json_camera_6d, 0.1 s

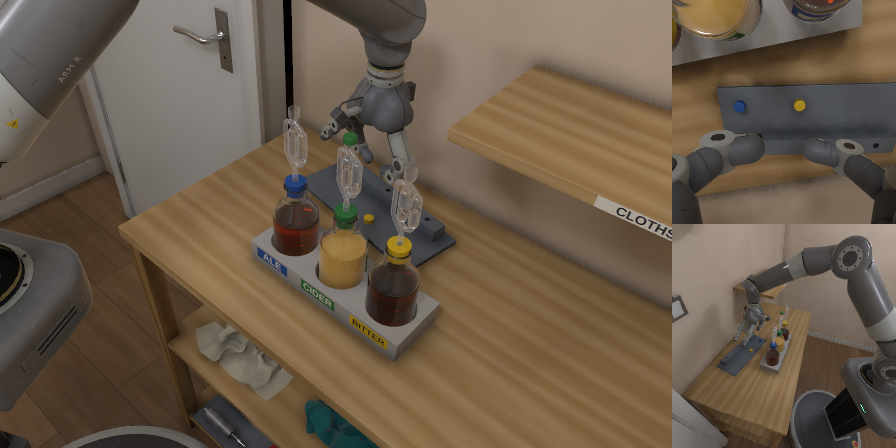R 73 -103 987, -3 74 67, -56 -57 60, 31, tips 0 -29 158, 30 125 157, 0 26 160, -30 124 157. Base. Camera 754, 3 -74 -67
{"arm": {"position": [0.073, -0.103, 0.987], "rotation": [-0.828, 0.360, -0.430, -0.560, -0.567, 0.604], "gripper": 0.031, "thumb": [0.000, -0.029, 0.158], "index": [0.030, 0.125, 0.157], "middle": [0.000, 0.026, 0.160], "ring": [-0.030, 0.124, 0.157]}, "base": [0.000, 0.000, 0.000]}

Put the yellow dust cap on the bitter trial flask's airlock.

{"arm": {"position": [0.072, -0.080, 1.032], "rotation": [-0.808, 0.380, -0.451, -0.589, -0.554, 0.588], "gripper": 0.031, "thumb": [0.000, -0.029, 0.157], "index": [0.030, 0.125, 0.157], "middle": [0.000, 0.026, 0.160], "ring": [-0.030, 0.124, 0.157]}, "base": [0.000, 0.000, 0.000]}
